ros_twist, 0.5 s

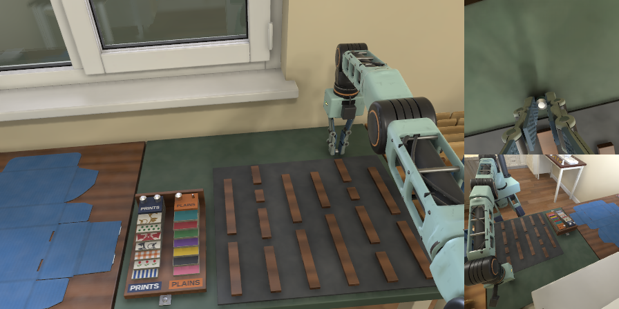R 676 -301 25, 0 0 -100, -34 -94 0, 15. Camera -15 299 703, 73 -28 -62, -40 -91 -5

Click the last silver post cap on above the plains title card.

twist: {linear: {x: -0.001, y: 0.014, z: 0.069}, angular: {x: 0.00, y: 0.00, z: 0.00}}
gripper: {position: 0.008}
